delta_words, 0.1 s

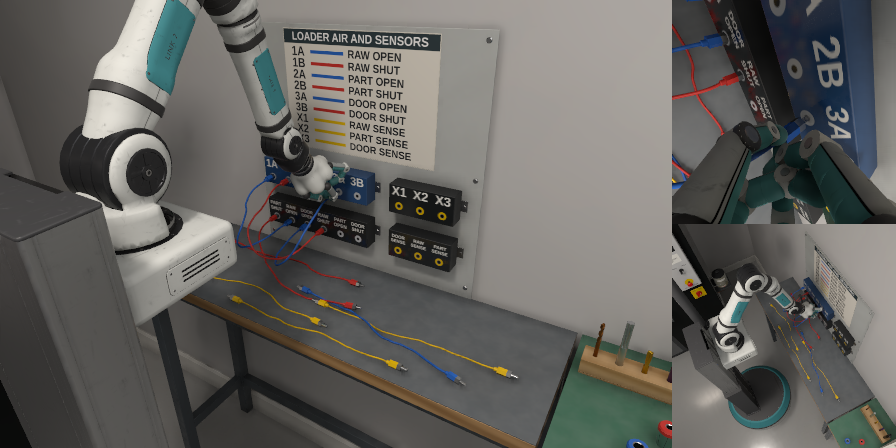R -38 517 1160, 36 74 57, 93 -21 -31, 14, tips 0 -9 146, -14 4 120, 15 22 108, -7 7 148, 20 7 92. Base. Camera 1646, -2 46 89, 100 4 0

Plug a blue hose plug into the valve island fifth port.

R away 1 close 14t500508495i499501498m500500500r506485491l500500502 B500500500
